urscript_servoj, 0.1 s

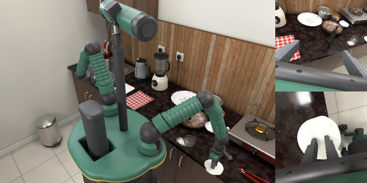R joints 20 59 -8 102 26 19 38, 452 -387 879, 5 0 -100, -100 -6 -5, 20. L joints 91 13 -7 134 47 83 25, 224 390 1208, 77 -41 -49, -47 -88 0, 110. Torso joints 786. Base. Camera -427 -726 2016, 51 65 -56, 78 -63 -2
servoj([0.3535, 1.0221, -0.1428, 1.7715, 0.4474, 0.3397, 0.6666]) # right
rq_move(209) # right
servoj([1.5807, 0.2338, -0.1288, 2.3447, 0.8137, 1.4467, 0.4348]) # left
rq_move(0) # left
set_torso([0.786])
set_base([0.000, 0.000, 0.0000])

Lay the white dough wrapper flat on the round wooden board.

servoj([0.6076, 0.9414, 0.0756, 1.9643, 0.4632, 0.1007, 0.4888]) # right
rq_move(163) # right
servoj([1.5824, 0.2329, -0.1301, 2.3454, 0.8121, 1.4480, 0.4332]) # left
set_base([0.000, 0.000, 0.0003])
